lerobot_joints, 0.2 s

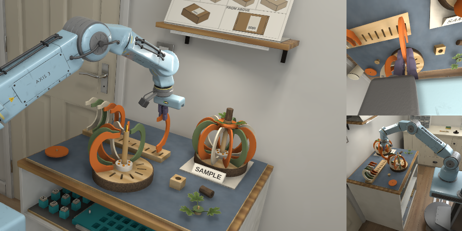R joints 13 54 3 59 -19 67 -29, 742 -135 191, 17 0 -99, -1 -100 0, 5. Torso joints 592. Base. Camera -264 -664 610, 85 41 -34, 47 -87 12
{"j1.pos": 12.9, "j2.pos": 53.8, "j3.pos": 2.8, "j4.pos": 59.4, "j5.pos": -18.7, "j6.pos": 67.0, "j7.pos": -29.2, "grip.pos": 7, "t1.pos": 591.7, "forward.pos": 0.0, "left.pos": 0.0, "turn_left.pos": 0.0}

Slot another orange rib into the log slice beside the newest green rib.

{"j1.pos": 12.7, "j2.pos": 45.5, "j3.pos": 1.1, "j4.pos": 73.8, "j5.pos": -15.8, "j6.pos": 59.4, "j7.pos": -21.2, "grip.pos": 0, "t1.pos": 591.7, "forward.pos": 0.0, "left.pos": -0.1, "turn_left.pos": 0.0}
